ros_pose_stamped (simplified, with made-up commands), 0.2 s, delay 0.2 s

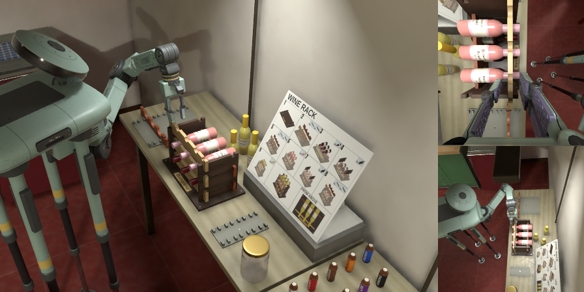R 486 -202 276, -7 -21 -97, -93 36 -1, 35. Base. Camera -532 -1263 1238, 61 51 -60, 65 -76 1
pose: {position: {x: 0.4865, y: -0.2020, z: 0.2758}, orientation: {x: 0.563, y: -0.819, z: 0.068, w: 0.089}}
gripper: {position: 0.0351}
base: {forward: 0.0000, left: 0.0000, turn_left: 0.000}

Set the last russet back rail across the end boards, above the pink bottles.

pose: {position: {x: 0.5266, y: -0.1046, z: 0.2480}, orientation: {x: 0.564, y: -0.819, z: 0.059, w: 0.090}}
base: {forward: 0.0001, left: 0.0001, turn_left: 0.000}
